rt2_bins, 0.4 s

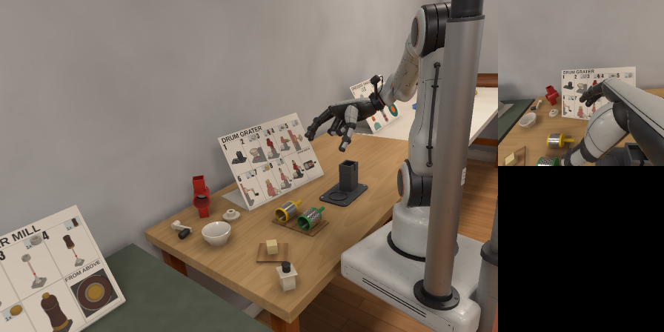R 451 -72 1078, 8 70 -71, 100 -2 8, 127, tips 22 -7 176, 34 141 178, 9 142 178, -14 57 94, -30 56 85. Base. Camera -344 793 1480, 77 -52 -37, -59 -80 -11

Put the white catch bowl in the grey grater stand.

0 143 176 123 101 118 178 16 128 128 128 128 128 128 128 128 128 128 128 128 128 128 128 128 128 128
